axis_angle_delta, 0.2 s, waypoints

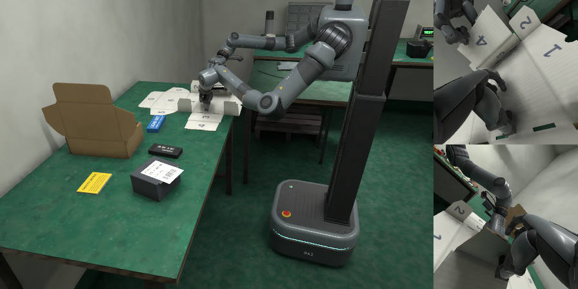R 603 -53 112, 20 50 -85, 9 85 52, 30, tips 17 15 108, 27 78 109, 6 44 75, -13 41 67. L 604 58 3, 14 3 -99, -34 94 -2, 28, tips 17 -15 108, 27 -76 109, 6 -44 75, -13 -40 67. Base. Camera 124 1356 662, 27 -80 -54, -95 -30 -2

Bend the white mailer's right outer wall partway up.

right position: 0.7 -4.1 2.3; rotation: 1.00 -0.02 0.00 4.7; gripper: 2.7; thumb: 0.2 0.2 -0.1; index: 0.1 0.0 0.0; middle: 0.0 0.0 0.0; ring: 0.0 -0.1 -0.1
left position: 0.1 0.2 -0.5; rotation: 0.79 0.59 0.14 0.9; gripper: 3.4; thumb: 0.1 0.2 0.1; index: 0.1 -0.9 0.4; middle: 0.0 0.0 0.0; ring: 0.0 0.0 0.0
base: 0.0 0.0 0.0
